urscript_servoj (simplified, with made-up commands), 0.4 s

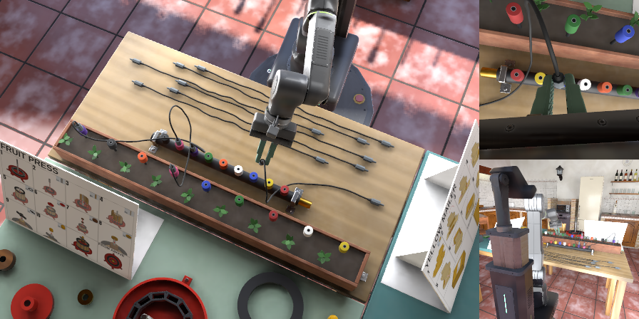R joints -13 13 86 -15 50 9, 583 9 172, 55 -8 -83, 12 -98 17, 14. Torso joints 216. Base. Camera 1107 189 1519, -34 -16 -92, -36 93 -3
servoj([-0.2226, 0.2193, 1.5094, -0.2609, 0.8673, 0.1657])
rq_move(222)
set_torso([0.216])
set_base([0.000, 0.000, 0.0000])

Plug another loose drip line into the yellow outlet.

servoj([-0.2696, 0.2571, 1.7509, -0.5512, 0.4702, 0.7235])
rq_move(254)
